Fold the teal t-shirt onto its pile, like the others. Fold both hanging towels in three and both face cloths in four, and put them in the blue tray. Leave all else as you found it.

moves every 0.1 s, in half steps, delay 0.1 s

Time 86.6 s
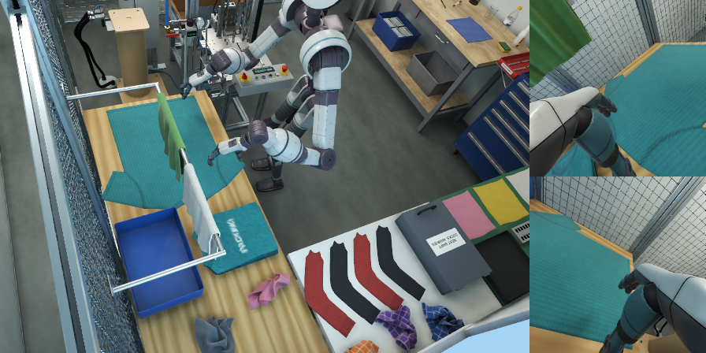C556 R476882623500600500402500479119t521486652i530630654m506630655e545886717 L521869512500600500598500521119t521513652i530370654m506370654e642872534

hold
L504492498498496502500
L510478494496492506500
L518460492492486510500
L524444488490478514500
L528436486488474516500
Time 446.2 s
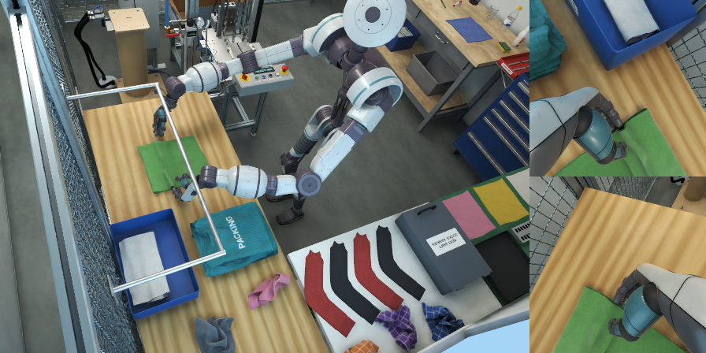C556 R435903568505551414454578544034t522530653i530585655m506585654e542848665 L466902492444551565503422563034t521469653i530415655m506415654e613849480

hold
R500500500
hold
R502496502502498502500 L502496502498504500500
R504490502504492506500 L504490502494508500500
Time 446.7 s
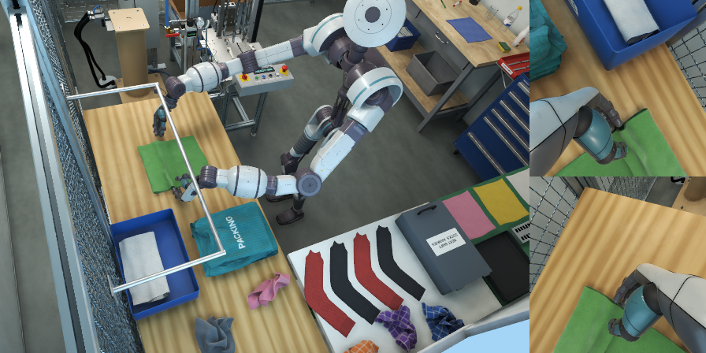C556 R435903568505551414454578543034t522530653i530585655m506585654e542848665 L466902492444551566503422563034t521469653i530415655m506415654e613849480

R506480504508486510500 L506478502488514502500
R510472506510480512500 L508470504482520502500
R514470506512476514500 L512466506480524502500
R518472504514474516500 L514468508480526502500
R518474504514474516500 L516474510480526502500e508480474
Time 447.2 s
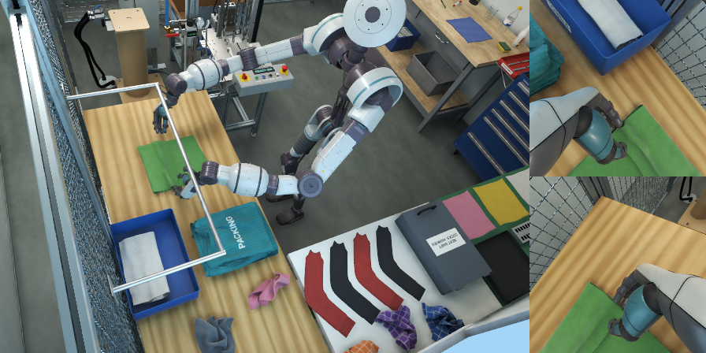C556 R437898569512558419441570542034t522530653i530585655m506585654e541846669 L468896493453558566513431571034t521469653i530415655m506415654e613847476

R518476502514474516500 L516476510480526502500
R520480502514474516500 L518480512478526502500
R522488502514474516500 L520486512478526502500
R522494502514474516500 L518492512480526502500
R520494500512474516500 L516494514480526502500
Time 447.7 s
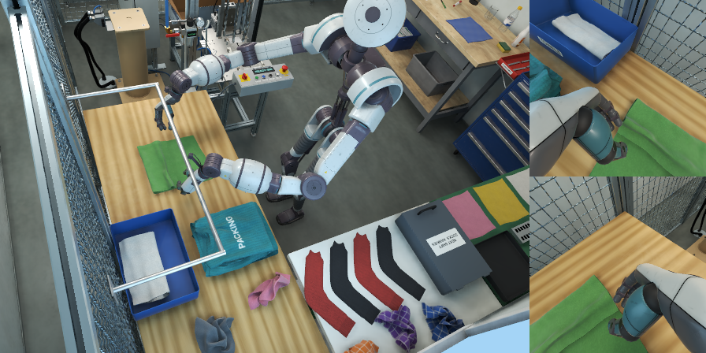C556 R443893571520571432423554534034t522530653i530585655m506585654e540843675 L473892496467571562532446578034t521469653i530415655m506415654e616843470

R520496500512474516500 L516498516480526502500
R520500500514476516500 L518498516480526502500
R524500498514476516500 L518498520480526502500
R524498498514474516500e498488518 L520498520480526504500
R526500498514474516500e498486518 L520500522480526504500
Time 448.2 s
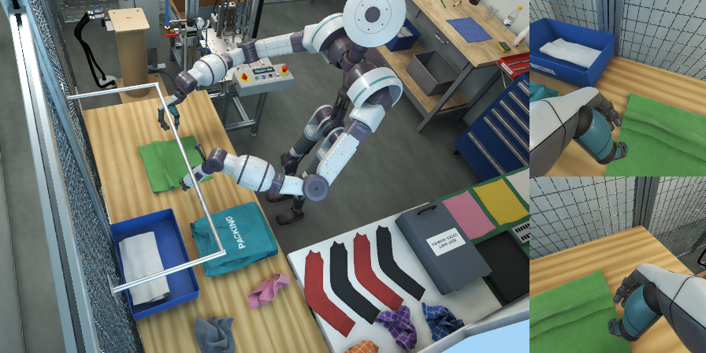C556 R449892571522582446409537520034t522530653i530585655m506585654e541841680 L478891500480582554552462577034t521469653i530415655m506415654e618841467

R526500496514474514500e500490516 L522500522480524502500
R526502496514474514500e500494516 L520500524480524502500
R526502498514476516500e502494518 L520502524478526502500
R526502498512476516500 L520502524480526502500
R524498498512474516500 L520498522480526502500
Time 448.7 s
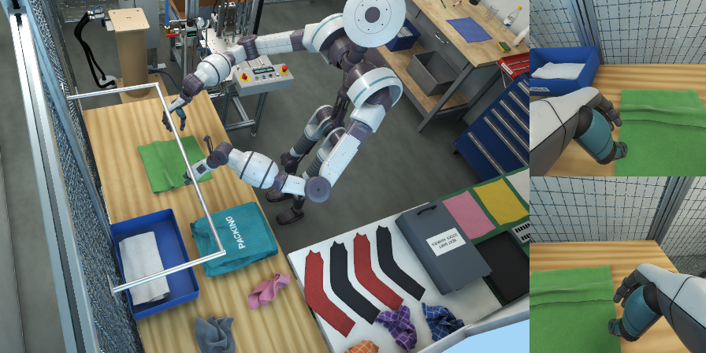C556 R456893571520591463402522502034t522530653i530585655m506585654e541839684 L484892505488591541569478569034t521469653i530415655m506415654e620839464

R526504500514474514500 L522504522480526502500e504486488
R528508498514474516500 L522506522480526502500
R530508498514474516500 L522506522480526502500
R532516500514476514500 L524516524478524502500
R532520502514476516500 L526520522478524502500
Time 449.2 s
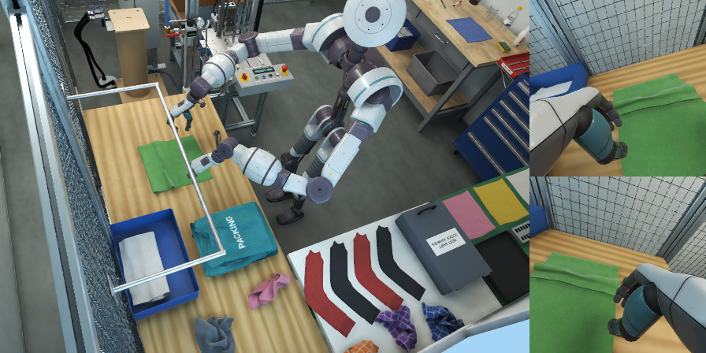C556 R462894571512597479402508480034t522530653i530585655m506585654e541837688 L490893511494597524584492553034t521469653i530415655m506415654e621836462

R530524502512474516500 L524524522480526502500
R530528500512474516500 L522526522480526502500
R530532500514476516500 L522532522480526502500
R526530500512478514500 L520530518482522502500
R518524500510482510500 L516524514486518502500
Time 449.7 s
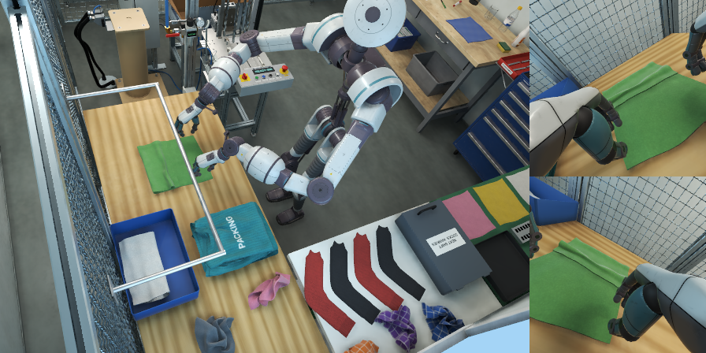C556 R470901572500600493409497458034t522530653i530585655m506585654e544838692 L496900516496600506594502533034t521469653i530415655m506415654e623837461

R512516500506488506500 L510516508492512500500
hold
L500502500500500500500
hold
hold
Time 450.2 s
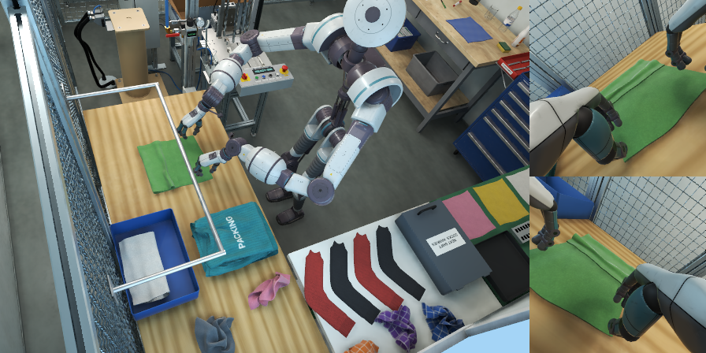C556 R473904573495600497414495450034t522530653i530585655m506585654e544838693 L498903517495600499597505524034t521469653i530415655m506415654e624838461

R500506500 L500506500
R500514500 L500514500
R502522500 L500522502
R500524500 L500524502
R500524500 L500524500
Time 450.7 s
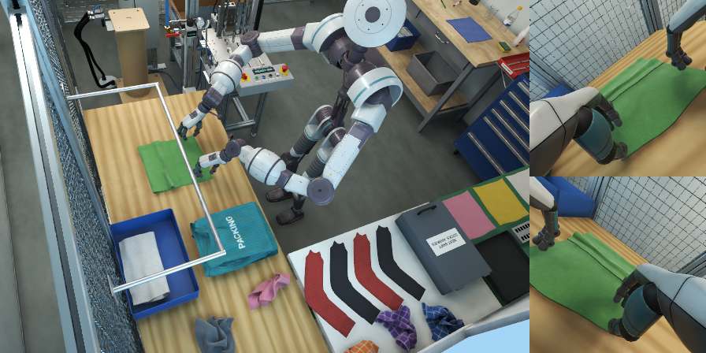C556 R473908573496600497414495450034t522530653i530585655m506585654e545839692 L498906517495600499597505524034t521469653i530415655m506415654e624839462

R500524502 L500524500
R502524500 L498522500
R502524500 L498522500
R502520500 L500520500
R500516500
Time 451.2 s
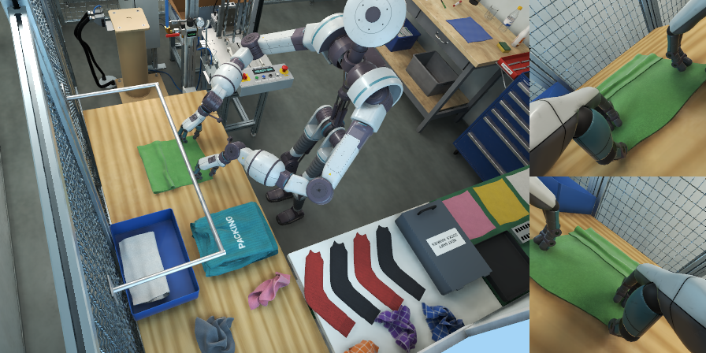C556 R473913573496600497414495450034t521531653i530585655m506585654e546842691 L498911517495600499597505524035t521470653i530415655m506415654e624841464

R500514500 L502514498
R498510500t501499501 L500512498
R496508500t501500501i500498500 L498510498
Rt501504500i500496500m500498500
R498506502t501505499i500495499 L498506498i500499500
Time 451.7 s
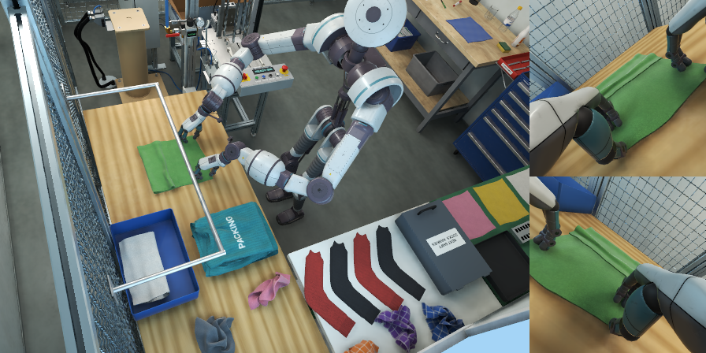C556 R473913573496600498414496450032t520532653i530585655m506585654e546842691 L498911518495600499597505524033t521468653i530415655m506415654e624842464

R498504502t501504499i500497499 Lt501502501m500500501
R496502500t501502500m500498500 L498504498
Rt501500500i500501500m500499500
Rt501499501
Li500500499
Rt500499501i500501501
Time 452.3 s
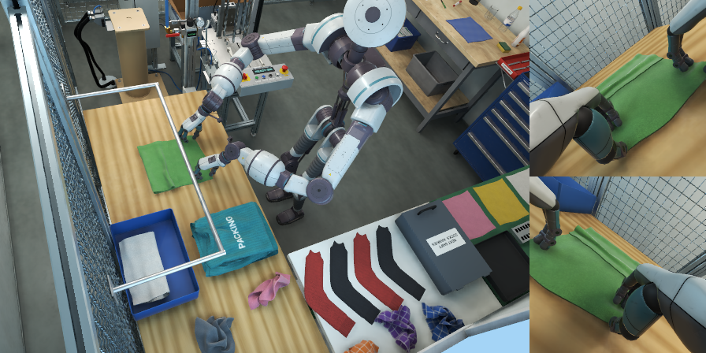C556 R473913573496600497414495450027t521534653i530582654m506582654e546842691 L498911517495600499597505524034t521469654i530415655m506415655e624842463

R498504500t501506499i500496500m500498500 Lt500496500i500504500m500504500
R498506500t502517495i500488497m500494498 L500508500t500494500i500503501m500506500
Rt503529490i499481494m500490497 Lm500506500
R500506500t503526491i499483494m500490497 Lt500494499i500505500m500506499
R500504500i500488496m500493498 Lt500494500i500506500m500506500
R500504500t502517494i500487496m500495499 Li500506500m500506500
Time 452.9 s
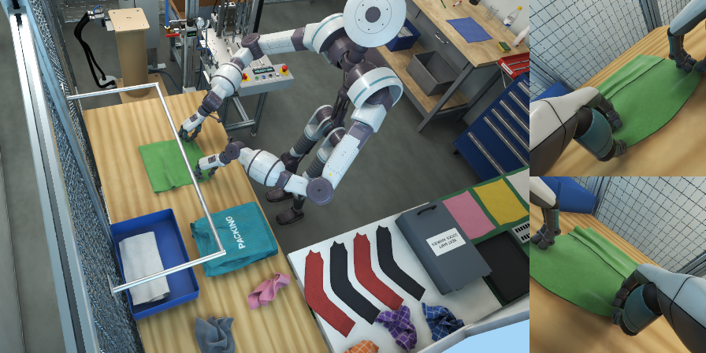C556 R473914573496600497414495450002t523550649i529572652m506574652e547842691 L498911518495600499597505524024t521465654i530418655m506421655e624842464

R498506500t502518493i500485495m500495499 Lt500495500i500506500m500506500
Rt502519493i499484495m500494499 Lt500494500i500506500m500506500
R500508500t502520492i499483494m501494498 Lt500494499i500506499m500506499
Ri499482494m501493498 Lt500494500i500506500m500506500
Rt502521491i500481493 L502510498t500494500i500506500m500506500
